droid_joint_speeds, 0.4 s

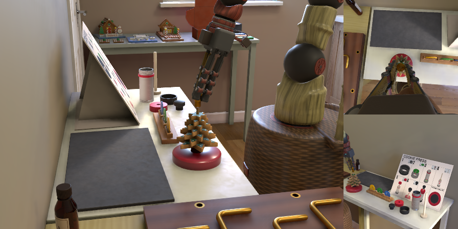R joints -30 -19 18 127 -10 37 25, 399 182 204, 31 6 -95, 21 -98 0, 24. Torso joints 225. Camera 563 1211 512, -8 -94 -34, -100 8 0

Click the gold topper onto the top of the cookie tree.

[0.00, 0.03, 0.05, 0.03, -0.03, -0.11, 0.03, 0.99, 0.000]
